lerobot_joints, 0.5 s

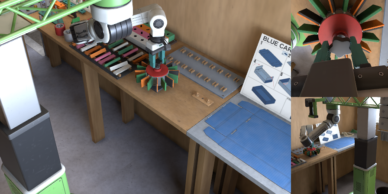R joints -82 59 95 123 -61 -103 -124, 642 80 120, 0 0 -100, 100 -9 0, 43. Torso joints 540. Base. Camera -415 -911 1161, 53 54 -65, 70 -71 -1
{"j1.pos": -82.2, "j2.pos": 59.0, "j3.pos": 94.9, "j4.pos": 123.2, "j5.pos": -61.0, "j6.pos": -103.0, "j7.pos": -123.6, "grip.pos": 46, "t1.pos": 540.1, "forward.pos": 0.0, "left.pos": 0.0, "turn_left.pos": 0.0}

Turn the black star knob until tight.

{"j1.pos": -80.7, "j2.pos": 66.0, "j3.pos": 98.9, "j4.pos": 122.8, "j5.pos": -64.9, "j6.pos": -95.9, "j7.pos": -89.5, "grip.pos": 36, "t1.pos": 539.8, "forward.pos": 0.1, "left.pos": -0.1, "turn_left.pos": 0.0}
